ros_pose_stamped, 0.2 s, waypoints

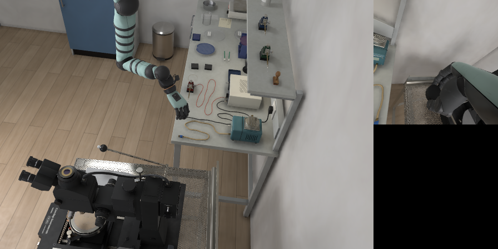R 265 273 302, 6 6 -100, 72 68 9, 32, tips 15 23 124, 23 70 126, 5 70 126, -12 64 122, -32 64 110. Base. Camera 1445 193 1548, -66 6 -75, 3 100 6
pose: {position: {x: 0.2646, y: 0.2727, z: 0.3017}, orientation: {x: 0.395, y: 0.918, z: 0.042, w: 0.016}}
gripper: {position: 0.0324}
thumb: {thumb_x: 0.0148, thumb_y: 0.0226, thumb_z: 0.1242}
index: {index_x: 0.0225, index_y: 0.0701, index_z: 0.1256}
middle: {middle_x: 0.0050, middle_y: 0.0700, middle_z: 0.1257}
ring: {ring_x: -0.0123, ring_y: 0.0637, ring_z: 0.1218}
little: {little_x: -0.0317, little_y: 0.0642, little_z: 0.1097}
base: {forward: 0.0000, left: 0.0000, turn_left: 0.000}

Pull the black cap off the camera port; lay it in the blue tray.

pose: {position: {x: 0.2644, y: 0.2727, z: 0.3016}, orientation: {x: 0.395, y: 0.918, z: 0.042, w: 0.015}}
gripper: {position: 0.0174}
thumb: {thumb_x: 0.0181, thumb_y: 0.0465, thumb_z: 0.1173}
index: {index_x: 0.0216, index_y: 0.0538, index_z: 0.1214}
middle: {middle_x: 0.0050, middle_y: 0.0620, middle_z: 0.1229}
ring: {ring_x: -0.0124, ring_y: 0.0636, ring_z: 0.1218}
little: {little_x: -0.0320, little_y: 0.0641, little_z: 0.1097}
base: {forward: -0.0448, left: 0.0303, turn_left: 0.058}
